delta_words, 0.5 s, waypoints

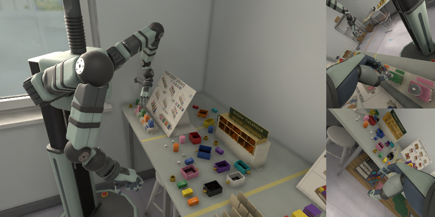R -111 608 549, -1 100 -1, 93 1 38, 48, tips 13 9 105, 20 69 105, 6 70 105, -8 33 55. L -111 606 1222, -4 100 -1, 8 2 100, 13, tips 13 -26 104, 20 -52 105, 5 -52 104, -8 -36 46. Base. Camera 708, 1 46 89, 100 -2 0

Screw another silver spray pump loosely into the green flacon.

R right 0 tipaway 0 open 1t500500500i500499500m500500500r500500500 L down 9 tipaway 0 close 13t502491498i498509497m500501500r500500500 B500500500
